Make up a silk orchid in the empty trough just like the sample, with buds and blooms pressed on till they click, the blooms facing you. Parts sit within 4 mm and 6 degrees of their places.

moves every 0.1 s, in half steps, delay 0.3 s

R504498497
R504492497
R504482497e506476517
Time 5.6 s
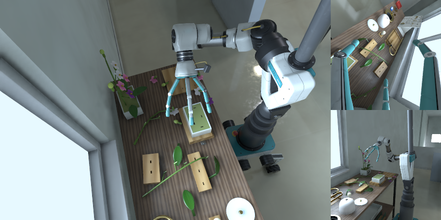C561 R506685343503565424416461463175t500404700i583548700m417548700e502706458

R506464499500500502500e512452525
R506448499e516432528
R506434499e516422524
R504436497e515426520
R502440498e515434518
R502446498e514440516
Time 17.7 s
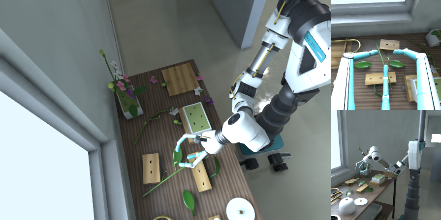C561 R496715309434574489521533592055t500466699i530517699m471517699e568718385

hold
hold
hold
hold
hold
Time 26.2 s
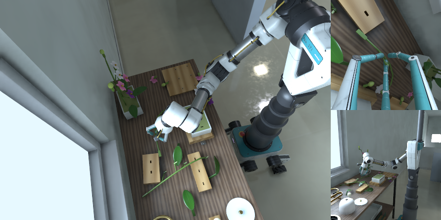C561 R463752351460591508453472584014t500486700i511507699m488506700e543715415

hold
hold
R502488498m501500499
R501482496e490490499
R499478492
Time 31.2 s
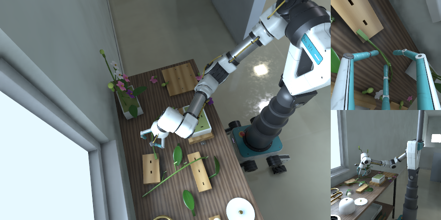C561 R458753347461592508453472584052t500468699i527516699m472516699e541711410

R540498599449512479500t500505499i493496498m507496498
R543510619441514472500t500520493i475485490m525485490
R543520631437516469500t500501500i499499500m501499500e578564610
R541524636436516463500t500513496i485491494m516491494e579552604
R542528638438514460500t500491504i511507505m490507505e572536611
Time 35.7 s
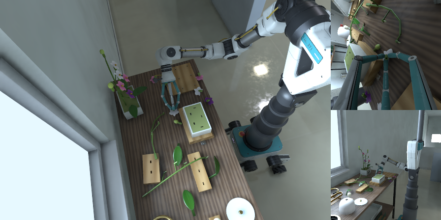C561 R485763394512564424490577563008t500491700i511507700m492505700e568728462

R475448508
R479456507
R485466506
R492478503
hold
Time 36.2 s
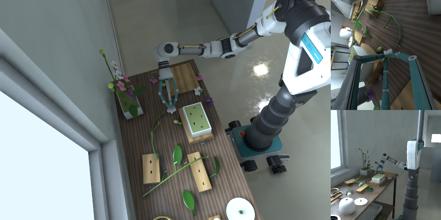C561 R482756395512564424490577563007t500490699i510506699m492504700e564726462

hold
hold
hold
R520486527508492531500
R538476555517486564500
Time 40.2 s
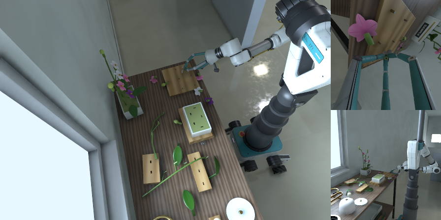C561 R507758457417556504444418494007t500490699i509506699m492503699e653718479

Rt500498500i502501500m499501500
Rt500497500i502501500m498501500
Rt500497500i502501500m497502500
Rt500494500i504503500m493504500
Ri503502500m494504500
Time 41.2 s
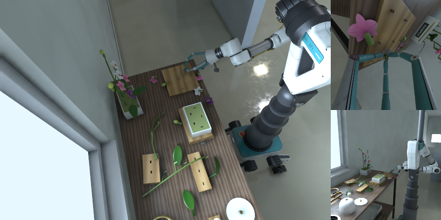C561 R507758457417556504444418494023t500482699i515509699m484509700e653718479

R558460496
R554462496
R542468496
R528478496
R514488498
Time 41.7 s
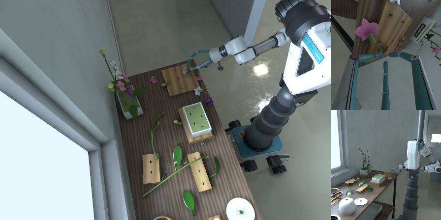C561 R513753457418556504443418493024t500482699i516509699m484509700e659714479

hold
hold
hold
R473498467504498487500t500498500i502501500m498501500
R445498439510494472500e346552568
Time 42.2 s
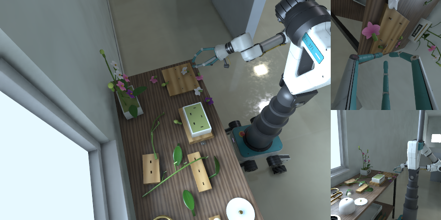C561 R519749457418556504443418494024t500482699i516509699m484509700e665709479

R424498420515492462500e280570576
R422500418516492457500
R426498420514490458500e258560516
R426498418514490456500e260546490
R422496418514488456500
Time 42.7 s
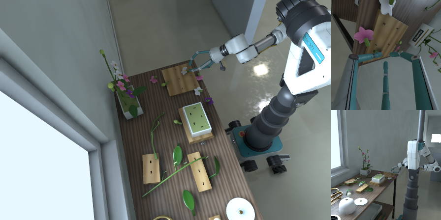C561 R512750449424565505435425489027t500480699i517510699m482510700e646717486

R417496415512488454500
R410496404511486452500
R404496394511484448500
R409494384509480446500e291462392
R420494378506480445500e296418428
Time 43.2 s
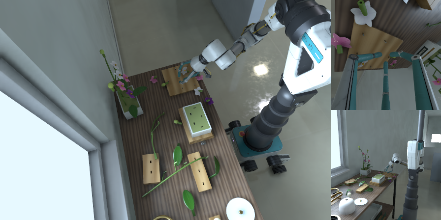C561 R497752432448585508416450477028t500480699i517510699m482510700e596728481

R440496375504480445500e309388450
R460500372504482445500e332382441
R479504366500482443500e361392417
R492506360498482444500e388406393
R501506366497482450500e411414387
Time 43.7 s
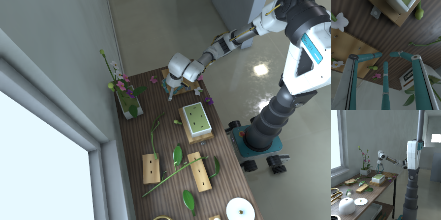C561 R481754408483598510408488463028t500480699i517510699m482510700e552719461

R504506382496484456500e430420393
R505504410495488466500e448430416
R503502437497494476500e463442441
R503500463e477462467
R502498484497498494500
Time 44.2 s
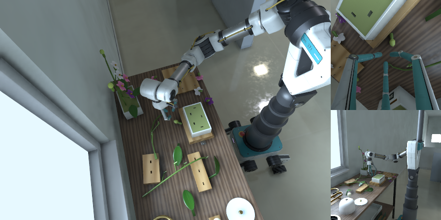C561 R481756381521597511416524451028t500480699i517510699m482510700e528698439

hold
hold
hold
hold
hold
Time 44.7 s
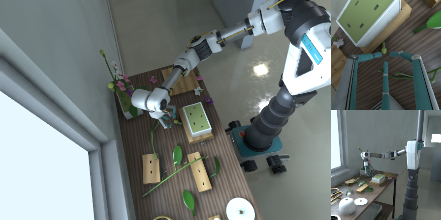C561 R482756372531594511421532448028t500480699i517510699m482510700e523691431

hold
R504498499
hold
hold
R504498499
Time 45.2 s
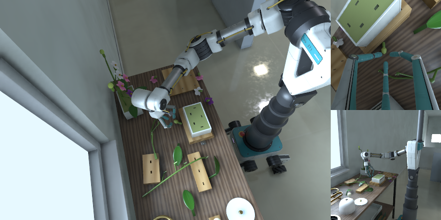C561 R482756373531594510421532448028t500480699i517510699m482510700e523691432

hold
hold
hold
hold
hold
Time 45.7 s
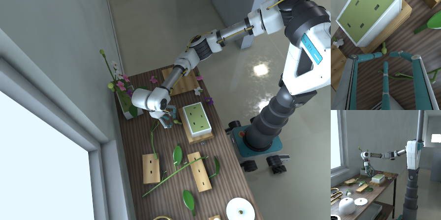C561 R482756373531594510421532448028t500480699i517510699m482510700e523691432

hold
hold
hold
R512510500502496500500e499496504
R520524501502490500500e496492513
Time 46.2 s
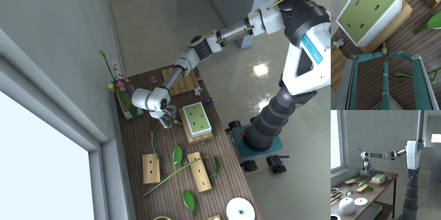C561 R482756373531594510421532448028t500480699i517510699m482510700e523691432

R525532503502490500500e497490519
R525532503500492500500e495488521
R523528503e497488519
R521522503e496490517
R516516502e498492512
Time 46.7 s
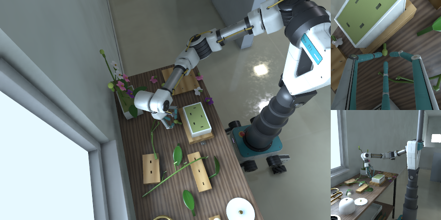C561 R485760373531594512423533445028t500480699i517510699m482510700e523690434

R512512500e497492510
hold
hold
R504498499
Rt500502500i498499500m503499500
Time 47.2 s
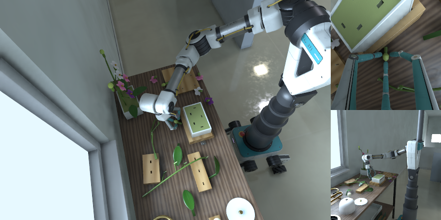C561 R488765374531594513424532444028t500480699i517510699m482510700e522688437

Rt500504500i496498500m505497500
hold
Rt500504500i496497500m505497500
Rt500504500i500499500m501500499
Rt500502499i497498499m505498498
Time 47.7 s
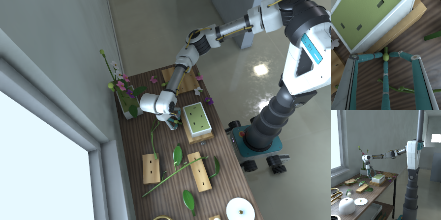C561 R488765374531594513424532444024t500482699i516509699m484509700e522688438

Rt500505498i491495497m510494496
Rt500505498i489494496
R500496498i490495497
R491482495
R479466493i491496497
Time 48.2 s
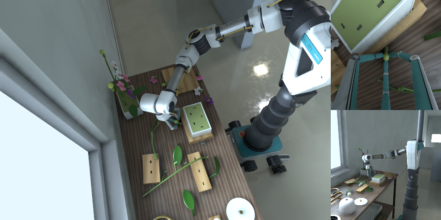C561 R488765374531594513424532444019t500484699i515508700m486508699e522688438

R471454492m509496497e481460482
R469452492i492495497e477448483
R475458493e482454484
R481466495
hold
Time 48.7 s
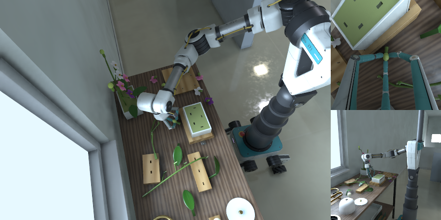C561 R485761373531594512424532444018t500485699i514508699m486507699e521685436

hold
hold
hold
R508480543499488504500e495482551
R518468586499478506500e498466603
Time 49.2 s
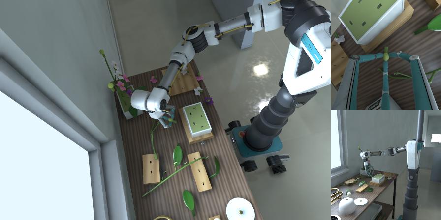C561 R481755372531594513424532444018t500485699i514508699m486507699e518679434

R524476624499470508500e509468634
R529498633499468506500e520484630
R527524621499470504500
R523540604501474504500
R519544576500480502500
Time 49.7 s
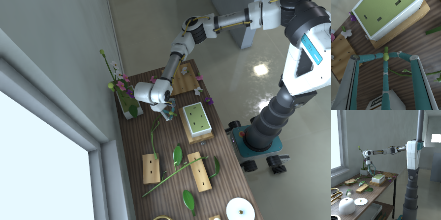C561 R483752384526595515429529436018t500485699i514508699m486507699e518675447

R514542553500486502500
R508536527
R504530512
R502520502
R502514498
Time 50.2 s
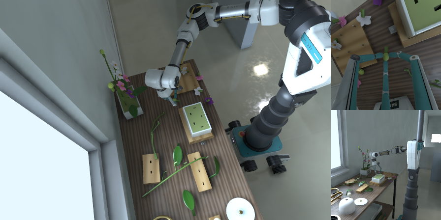C561 R486760405521596518441527424018t500485699i514508699m486507699e524676466

hold
hold
hold
hold
Rt500503499i495498498m504498499
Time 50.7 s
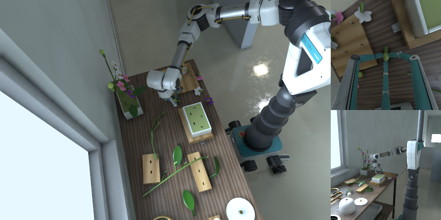C561 R487764407520596519442527423018t500485699i514508699m486507699e525678467

Rt500501500i499500500m500500501
Rt500499500i501500500m499500500
Rt500498500i502500500m499501499
Rt500497500i502501500m499501499
Rt500497500i502501500m498502500
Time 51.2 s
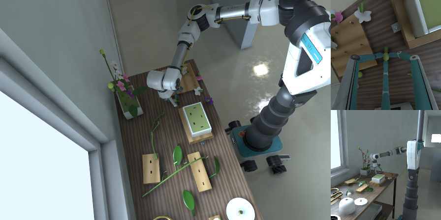C561 R487765407520596519442527423020t500484699i514509700m485508700e525678467

Rt500496500i503502500m496503500
Ri503502500
hold
hold
R499486496t500499500
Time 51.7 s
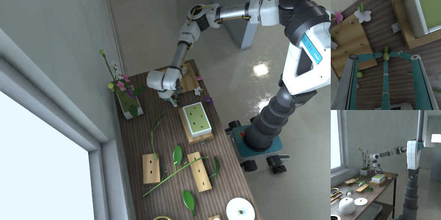C561 R487765407520596519442527424027t500480699i517510700m483510699e525678467

R495464493
R490442487
R490432485
R490436487
R492446489
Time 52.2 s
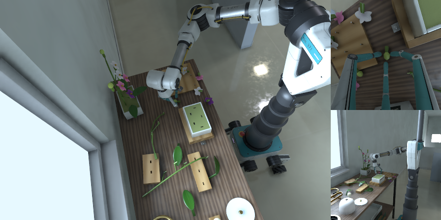C561 R486763406520596519442527424032t500478699i519511700m481511699e525677467

R495464493
hold
R502490498
hold
hold
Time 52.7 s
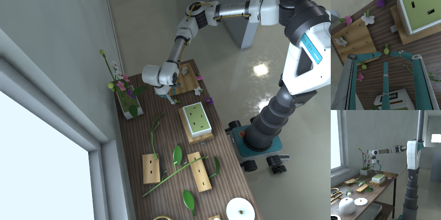C561 R484751404520596518442527423032t500477699i519511700m481511699e523673465

hold
R523480462496500499500t500502500i498499500m502499500e495490493
R542460425490498499500t500504499i494496498m505497498
R558444395486498498500t500514496i481489493m518490494
R565440386484496498500t500502500i496498499m503498500
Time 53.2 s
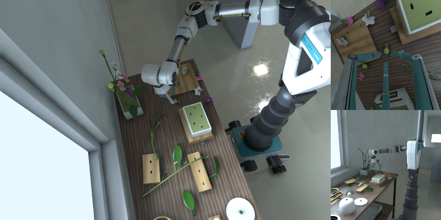C561 R484750404520596519442527423032t500477699i519511700m481511699e522673465

R565440386483498496500t500496502i506504502m495503502
R565442386481498497500
R565446386481498497500t500497501
R567454386482496499500e487496453
R565470388484496498500
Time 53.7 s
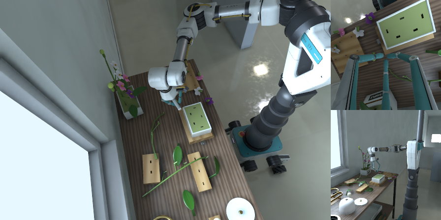C561 R494740384521597510443520420017t500483699i512507698m488507698e520671459

R565488388484498498500
R565514388481498497500
R565534388481498497500
R565548388482498499500
R565556388482498499500
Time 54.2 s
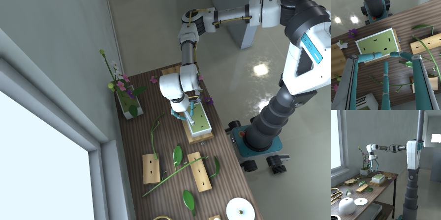C561 R507732360522598498445511417028t500480700i518510699m483510699e517671448

R563558390482498501500
R562558392482498501500
R557552401484498500500
R548546414486498500500e516536453
R539536436488498500500
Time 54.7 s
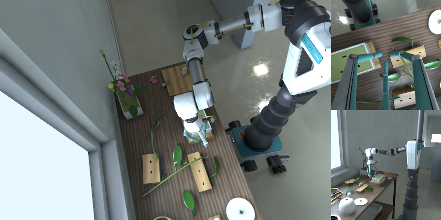C561 R521742335524596486447501415028t500480700i518510699m483510699e519681435

R528524454
R517514475
R508504487
hold
hold
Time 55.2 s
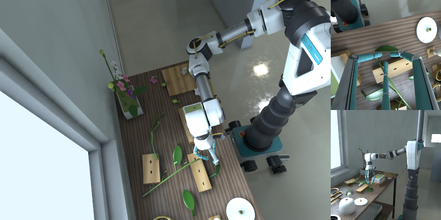C561 R530752318525594478448494415028t500480700i518510699m483510699e522689425

hold
hold
hold
hold
hold
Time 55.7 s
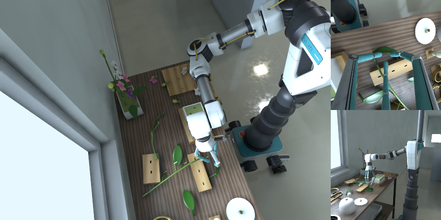C561 R531752316525594477448493415028t500480700i518510699m483510699e523689424

hold
R512512496
R519526493
R525536492
R523536493
